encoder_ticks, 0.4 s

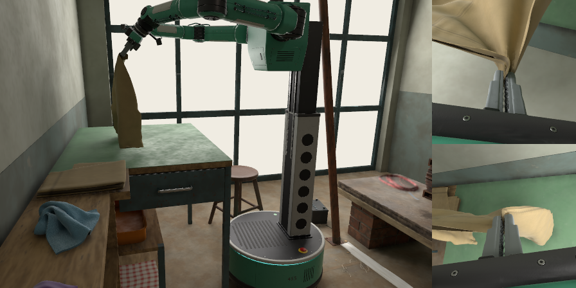R joints 94 46 -92 72 103 -48 7, 826 -295 1266, 55 43 -72, 34 -90 -27, 3. L joints 96 27 -95 85 -112 52 -114, 785 48 1268, 63 -30 -72, 13 95 -29, 4. Torso joints 832. Base. Camera 633 1587 1225, -17 -95 -25, -98 17 1
3113,2572,1001,2862,3225,1499,2124,3,3144,2356,964,3018,769,2637,757,4,832,0,0,2048

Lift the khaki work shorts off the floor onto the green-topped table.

3093,2609,997,2910,3212,1509,2136,0,3129,2356,953,3053,744,2646,797,0,832,0,0,2048
